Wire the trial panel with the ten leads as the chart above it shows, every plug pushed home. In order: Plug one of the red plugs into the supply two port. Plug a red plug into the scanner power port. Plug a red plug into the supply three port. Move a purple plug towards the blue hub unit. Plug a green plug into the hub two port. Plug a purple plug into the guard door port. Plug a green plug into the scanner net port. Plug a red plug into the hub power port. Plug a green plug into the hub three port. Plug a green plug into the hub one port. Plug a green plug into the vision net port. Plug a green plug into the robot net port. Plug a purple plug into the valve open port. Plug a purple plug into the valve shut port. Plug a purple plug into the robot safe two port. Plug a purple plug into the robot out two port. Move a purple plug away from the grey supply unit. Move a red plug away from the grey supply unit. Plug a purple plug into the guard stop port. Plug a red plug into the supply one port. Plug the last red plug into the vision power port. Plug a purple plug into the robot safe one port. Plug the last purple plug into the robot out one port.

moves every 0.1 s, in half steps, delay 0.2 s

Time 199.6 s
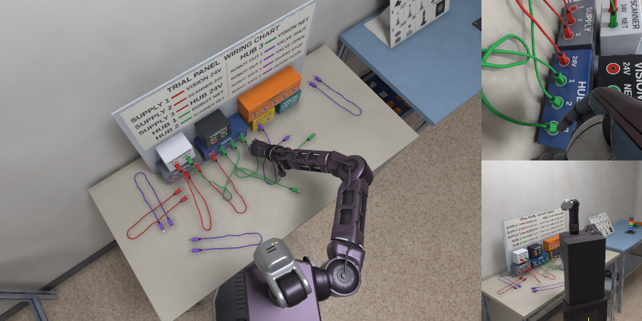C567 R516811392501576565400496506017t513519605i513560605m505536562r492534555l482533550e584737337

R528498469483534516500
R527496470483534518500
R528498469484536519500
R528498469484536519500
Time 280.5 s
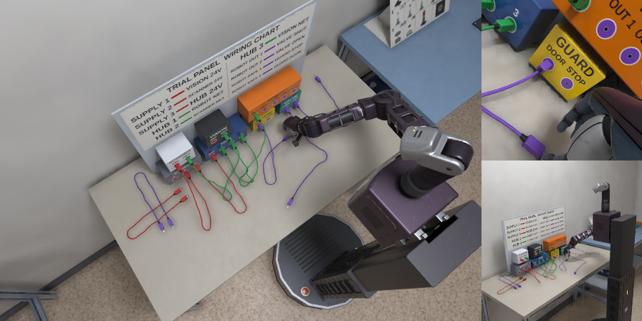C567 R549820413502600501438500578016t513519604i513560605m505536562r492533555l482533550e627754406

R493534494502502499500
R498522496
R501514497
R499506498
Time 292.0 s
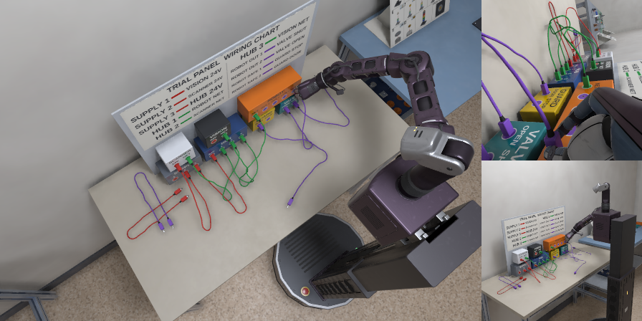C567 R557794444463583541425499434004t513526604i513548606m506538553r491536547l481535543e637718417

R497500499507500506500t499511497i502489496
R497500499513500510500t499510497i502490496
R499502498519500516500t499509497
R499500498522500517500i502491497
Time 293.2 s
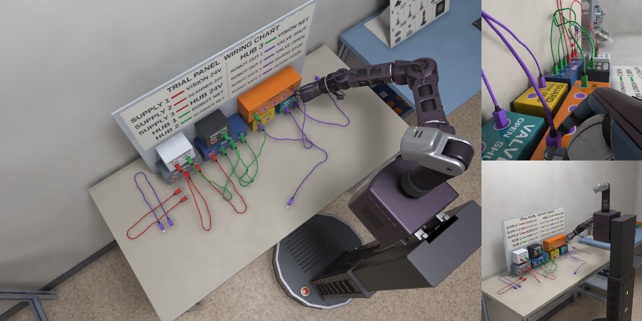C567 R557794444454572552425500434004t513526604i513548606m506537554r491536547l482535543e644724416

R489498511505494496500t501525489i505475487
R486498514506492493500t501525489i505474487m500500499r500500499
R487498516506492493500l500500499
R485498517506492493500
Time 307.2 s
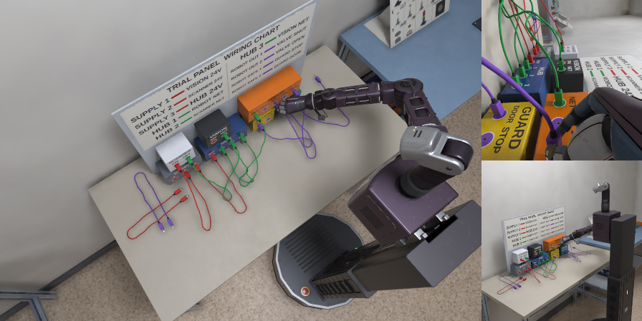C567 R538794429442567547421470446003t513529604i513550605m506538553r491535547l482535543e641744411

hold
R498500501
hold
R497500503502500499500t501518493i502484494r500501500
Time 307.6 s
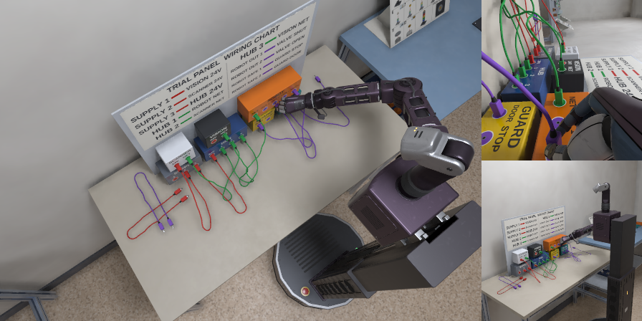C567 R538794430442567547422471445003t514529604i514550605m506538553r491535547l482535543e640743411

R493500509503498497500t502523490i504479491
R488500513507494495500t502523489
R487500516509492494500i504478490
R487500516509492494500t501522490
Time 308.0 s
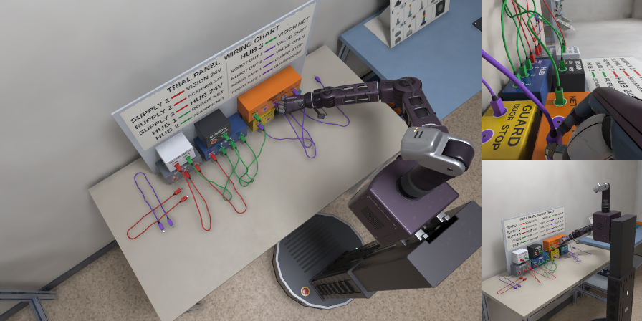C567 R537794430442567547422473443001t514530604i513550605m506538553r491536547l482535543e638742412

R487500521507494495500r500501499
R486500519505496496500
R487500516503498497500
hold
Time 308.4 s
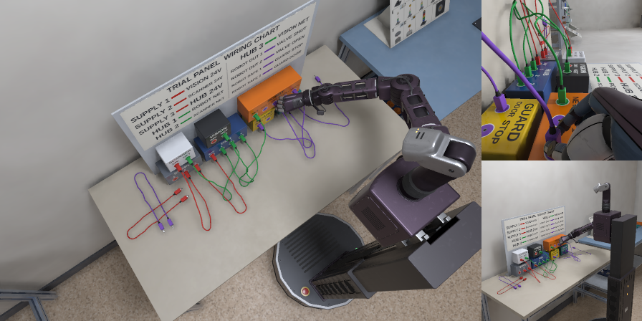C567 R536794432442566547425478438001t516530603i515551605m506538553r491536547l482535543e635740413

hold
hold
Rt498521491i503477489
hold
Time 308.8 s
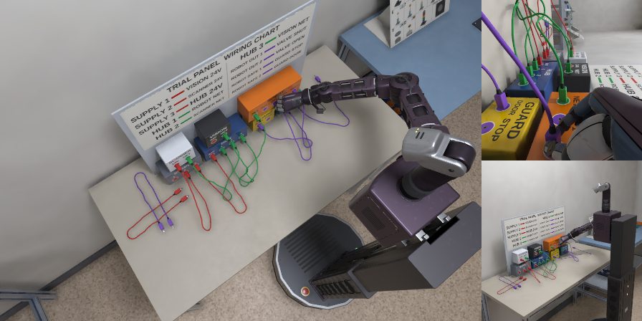C567 R536794432442567547425479438001t517530603i515551605m506538553r491536547l482535543e635739413

hold
hold
R494500507t497517493i503481492
R496500502t499507498i501493498
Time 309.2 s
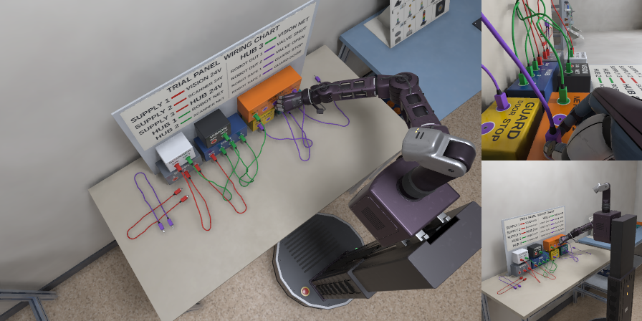C567 R536794432442567547425479437001t517530603i513550605m506538553r491536547l482535543e635739413

R499502498t500499500i498500500
R500504494t500497500i495502499
R502498495t501495500i499504500
R506490493t499491500i499508500m500499504r500500502l500500502
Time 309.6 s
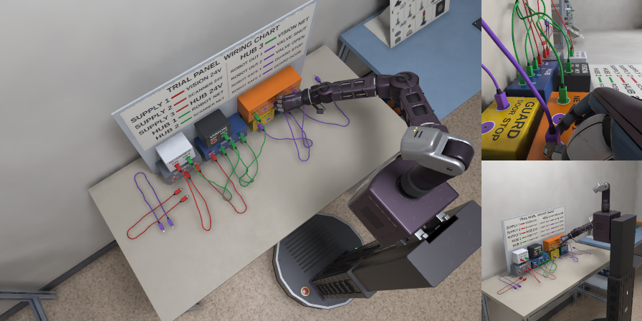C567 R536794432442567547425479438004t516529604i514552605m506538553r491536547l482535543e635739413

R514474488t498492500i499506500m500498506r500498505l500498504
R524462479t497495501m500499506r500497504l500499503
R540452466m499500505r500499504l501499504
R555450454r500501503l501499503
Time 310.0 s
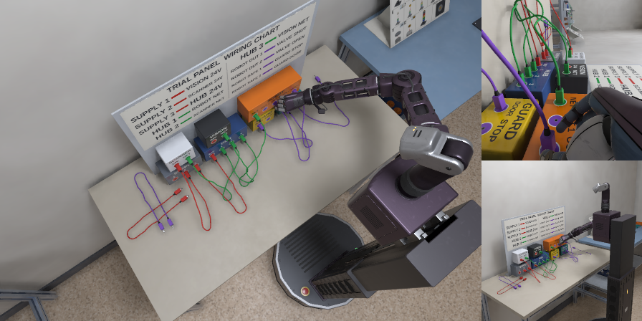C567 R538791431442567547424479438015t515520604i513559605m506536557r492535550l482534546e637737414

R568452440t499500500m500500502r500501503
R580458431r500500502
R581462428m500500501l500500501
R577466430r500499501
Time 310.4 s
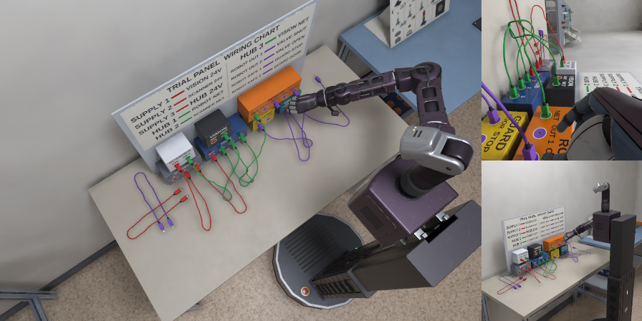C567 R551781420442567548424479438016t513519605i513560605m505536561r492535555l482533549e653726413

R559474444
R540482460
R520492479
hold
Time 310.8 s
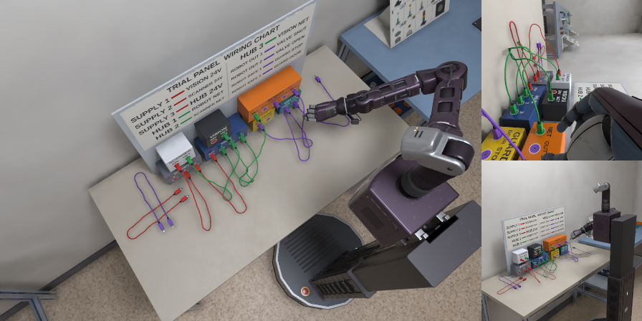C567 R564775409442566548424479438016t513519605i513560605m505536562r492534555l482533550e665721409

hold
hold
hold
hold
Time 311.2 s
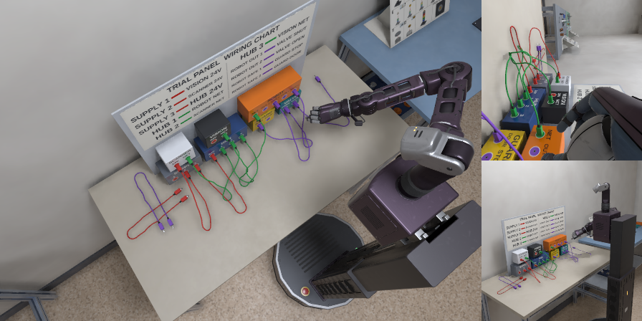C567 R565775409442567547425479438016t513519605i513560605m505536562r492534555l482533550e666721409

B501502504
B503506511
B506510520
B509514528
B511519536
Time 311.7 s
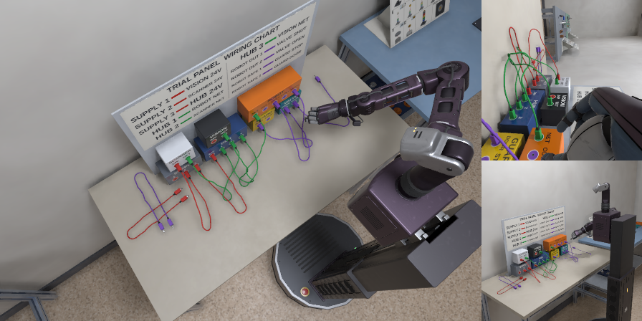C567 R562775408441567546426479436016t513519605i513560605m505536562r492534555l482533550e664721409

B513523543
B515527550
B516530556
B518533562
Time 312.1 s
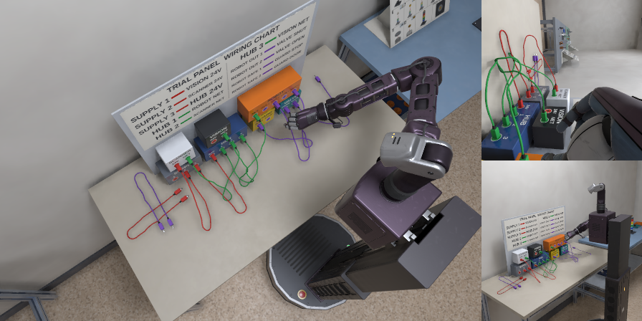C567 R537775399436567538435479427016t513519605i513560605m505536562r492534555l482533550e637721415

B519536569
B520539573
B521542577
B523543580
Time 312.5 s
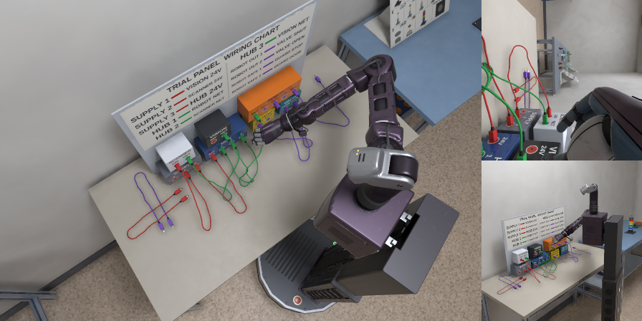C567 R503775381430567525450479416016t513519605i513560605m505536562r492534555l482533550e598721415

B523545584
B524547587
B524547588
B524547587
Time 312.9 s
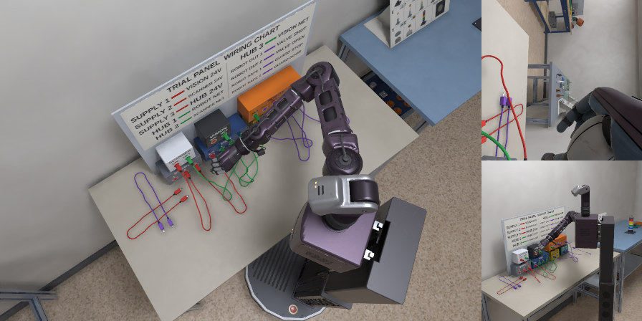C567 R471775354426567510468479408016t513519605i513560605m505536562r492534555l482533550e563721409

B523547587
B523545584
B522544582
B522542579
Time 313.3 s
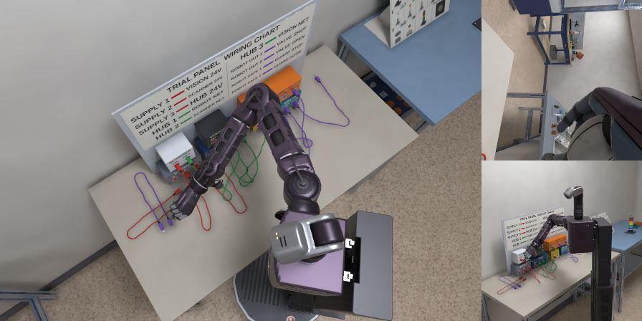C567 R440775313426567491493479403016t513519605i513560605m505536562r492534555l482533550e516721389

B521541577
B520538572
B519536568
B518533563
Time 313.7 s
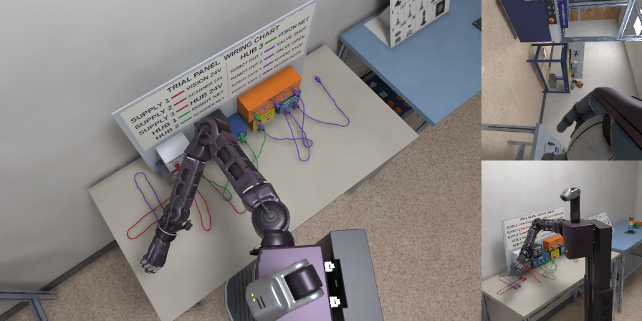C567 R422775266431567473517479404016t513519605i513560605m505536562r492534555l482533550e471721355

B516530555
B514526548
B512522541
B510517534
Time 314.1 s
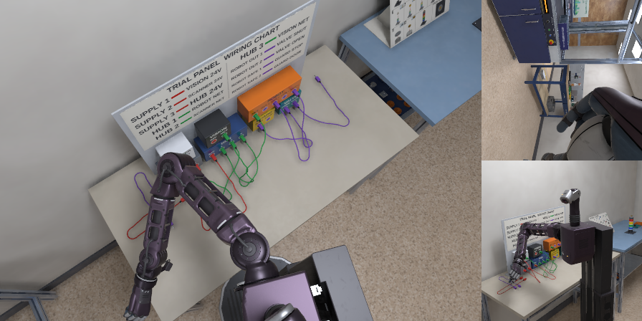C567 R416775236436567463532479408016t513519605i513560605m505536562r492534555l482533550e454721335

B508513526
B506509518
B503505509
hold
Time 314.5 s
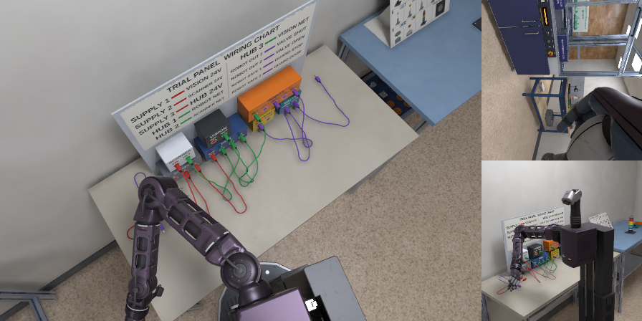C567 R415775217440567456541479411016t513519605i513560605m505536562r492534555l482533550e442721315

hold
hold
hold
hold
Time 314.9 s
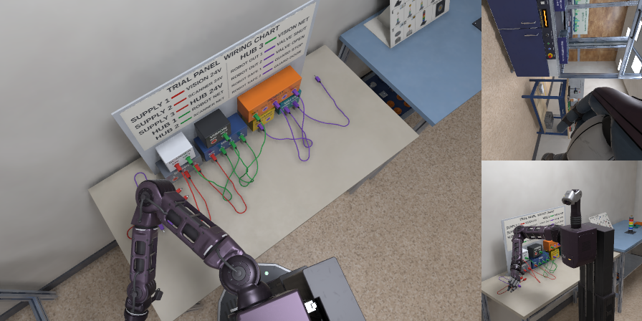C567 R416775216440567456541479411016t513519605i513560605m505536562r492534555l482533550e441721314

R503504501500502496500
R504508509497504488500
R504516520495510478500
R505520528493514473500
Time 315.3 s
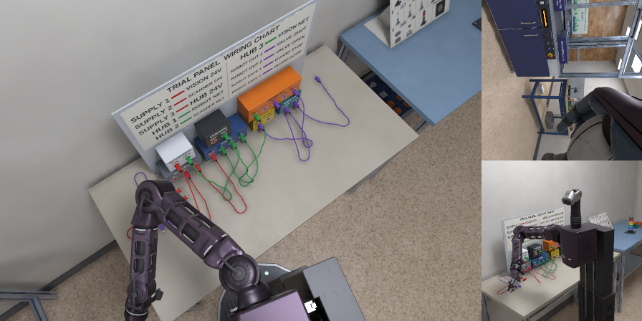C567 R416776217441568457540478411016t513519605i513560605m505536562r492534555l482533550e441721314

R504526542493516468500
R503528555495518467500
R500530569497520467500
R498530579499522466500
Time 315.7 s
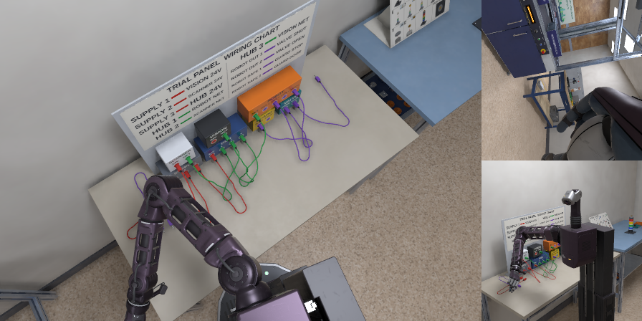C567 R416780223451576459527468409016t513519605i513560605m505536562r492534555l482533550e445723319

R495532588501524465500
R497534592503524466500
R495536595506524467500
R496536597508524467500
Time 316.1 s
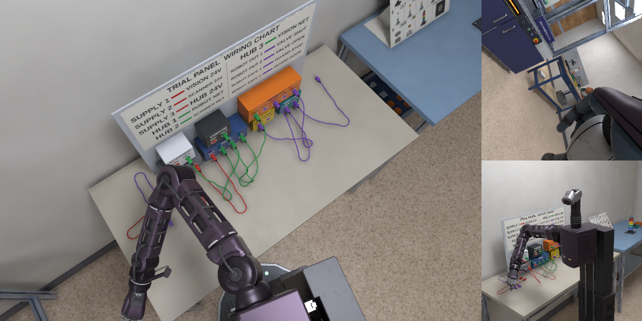C567 R416787240464586465504464407016t513519605i513560605m505536562r492534555l482533550e454722326

R494536597508524467500
R494538597508524467500
R494538595508522467500
R494538597510524466500
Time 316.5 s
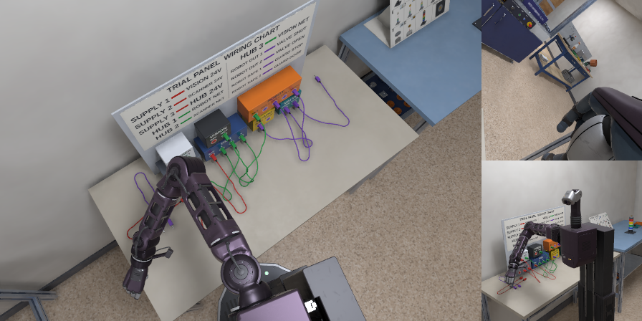C567 R415795262481595474479471407016t513519605i513560605m505536562r492534555l482533550e462719331

R494538597511524468500
R495538595509526468500
R494538597507528469500
R494536595508530471500
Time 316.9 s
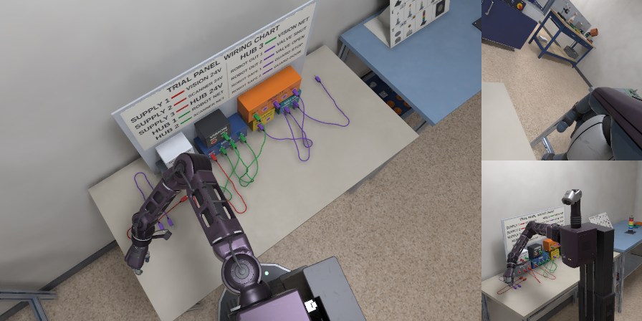C567 R415802279497598481462481410016t513519605i513560605m505536562r492534555l482533550e465719333

R495536593507530474500
R496534590503532475500
R496532586501536480500e491514493
R496530581498538484500e493518492
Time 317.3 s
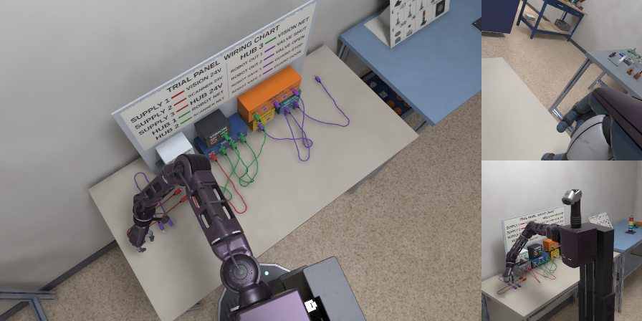C567 R414810300514598483439495421016t513519605i513560605m505536562r492534555l482533550e464720332

R500528574495536487500e492522490
R499524567494534490500
R499520550496528495500
R498512533497520497500
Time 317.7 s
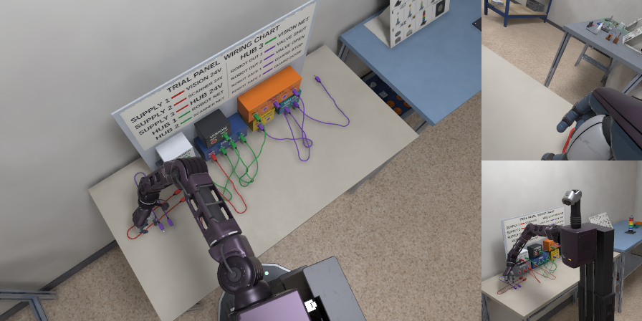C567 R413815315519595475422500438016t513519605i513560605m505536562r492534555l482533550e462724331

R500506515
hold
hold
hold
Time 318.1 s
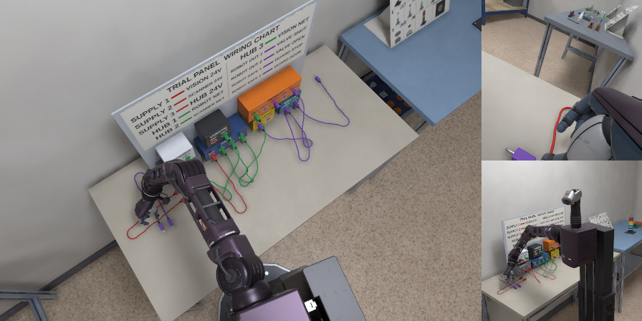C567 R413817320518594472416500445016t513519605i513560605m505536562r492534555l482533550e461725330

hold
hold
R503498497
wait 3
R507508495500502500500t500505500i500497500
R514518492
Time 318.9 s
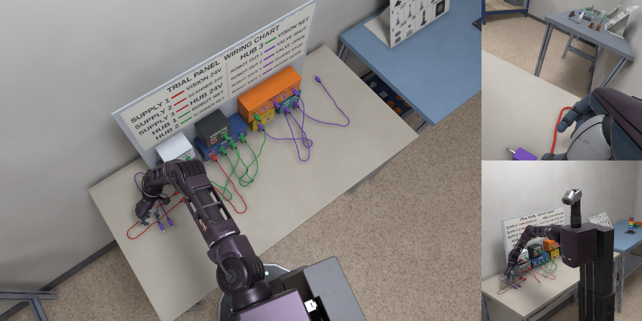C567 R413817319518594472417500445016t513519605i513560605m505536562r492534555l482533550e462725330

R525532488499504498500i500497500
R528540484t500502499
R524542486t500506498i500494499m500500499r500500499l500500499
R516534491500502500500t500501500i500499500m500500501r500500499l501500500
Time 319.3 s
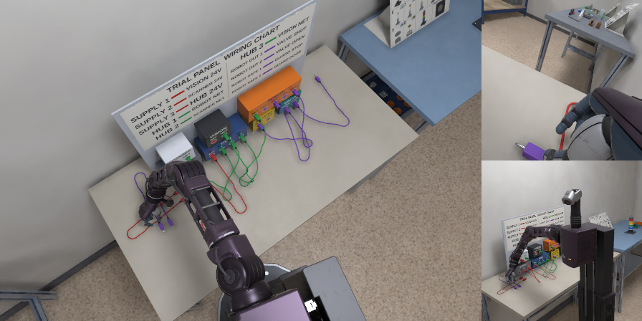C567 R417823318518594472415500447010t513524604i513557605m505536562r492534555l482533550e461728330

R507524495t500504499i500496499m500500499l500500499
R504514498t500496501i500502501m500500501r500500501l500500501
R501506497t500501500i500498500m500501500r500500501l500500501
Rt500506499i501493499m500500498r500500498l500500498
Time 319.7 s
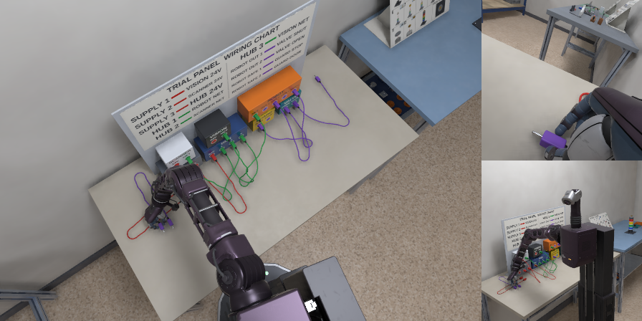C567 R419828317518594471415500447005t513527603i513553604m505536562r492534555l482533549e460731328

Rt500498500i500501500m500500501r500500501l501500500
Rt499498501i499502501m500500501r500500501
Rt500502500i500498500r500500501l500500501
Rt501508498i501491498m500500498r500500498l500500498
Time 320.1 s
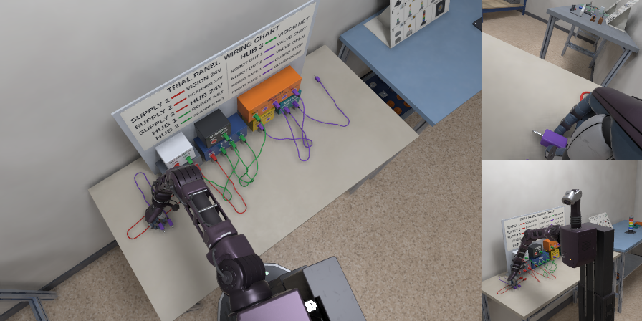C567 R419829317518594471415500447006t513526604i513553605m505536562r492534555l482533549e460732328

Rt501512497i502488496m500500497
Rt500501500i500499500m500500501r500500501l500500501
Rt500505499i500495499m500500501r500501500l500500501
Rt501510497i501491497m500500498r500500498l500501498
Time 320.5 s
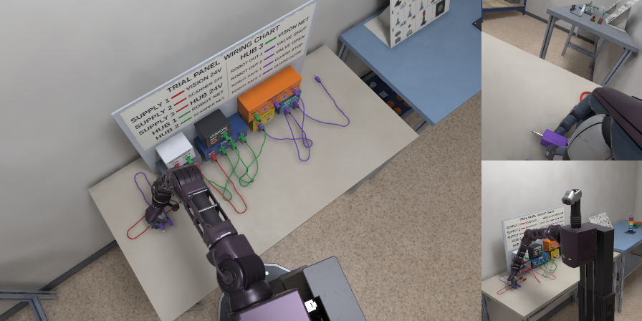C567 R419829317518594471415500447002t513528604i514550605m505536560r492534554l482533548e460732328

Ri502489496l501500498
Rt501511496i502489496r500500498l501500498
Rm500500497r500500498l501500498
Rr500500498
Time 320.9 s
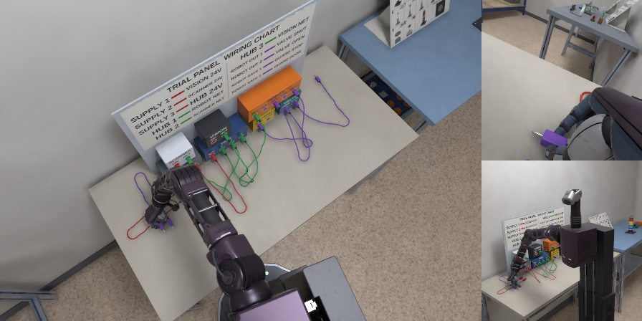C567 R419829317518594471415500447002t513528604i513550605m505537559r492534553l482533547e460732328

Rt501511497m500500497r500500498l500500498
hold
Rm500500498r500500498l500500498
R499496498
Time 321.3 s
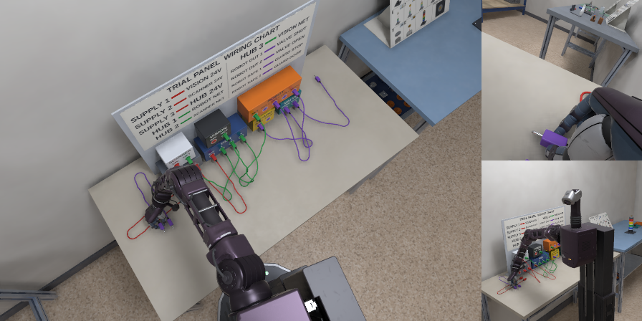C567 R419829317518594471415500447002t513528604i513550605m506537555r492534550l482533545e460732328

R499490498
R493482499500504500500m500501498r500501499l500501499
R483474496500510500500
R465472495500520500500
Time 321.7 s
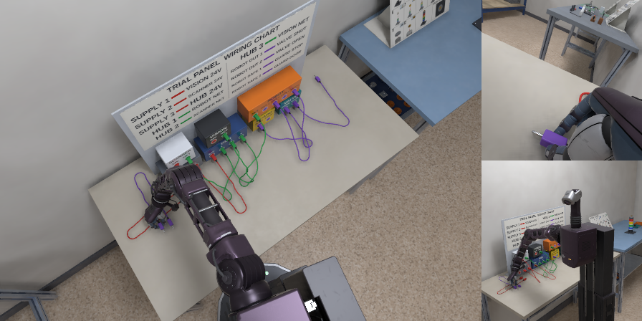C567 R418827317518594471415500448002t513528604i513550605m506537554r492534548l482534543e460730328

R448474493500530500500
R437478493500538500500r499501499l500501500
R432480491500540500500
R431482494501540502500
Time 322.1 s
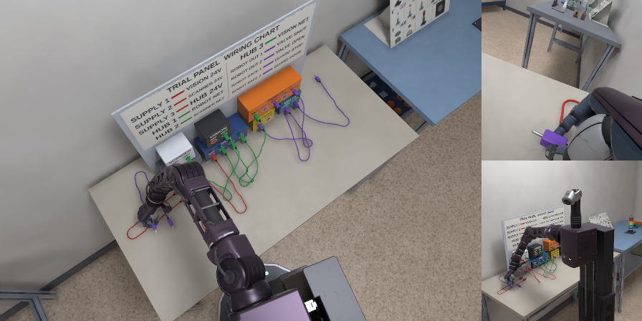C567 R409822316513594468407500464003t513528604i513550605m506538553r492535548l482534543e460727329

R429482495501540502500
R429488496500540500500
R430498503500542500500
R428506508502542499500
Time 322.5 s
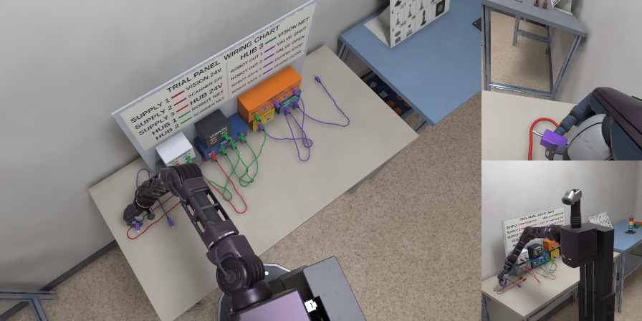C567 R395819315504594466400500490003t513528604i513550605m506538553r491535547l482535543e458727328

R429510512503542501500
R435514509503538501500
R447520509501532502500
R463524504501522502500
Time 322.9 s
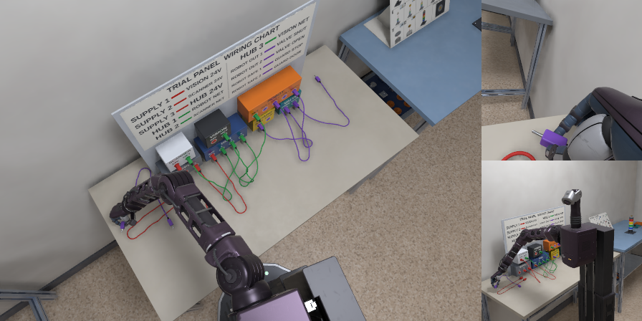C567 R382821317495594467401500515003t513528604i513550605m506538553r491535547l482535543e453730323

R482530503
R494528500502504499500
R500522500
R502512499
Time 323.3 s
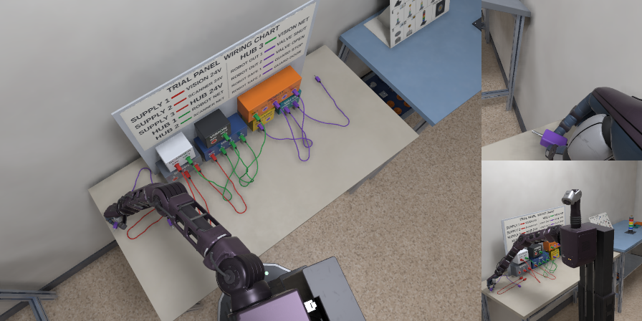C567 R376826318491594467404500527003t513528604i513550605m506538553r491535547l482535543e448737317

hold
hold
hold
hold
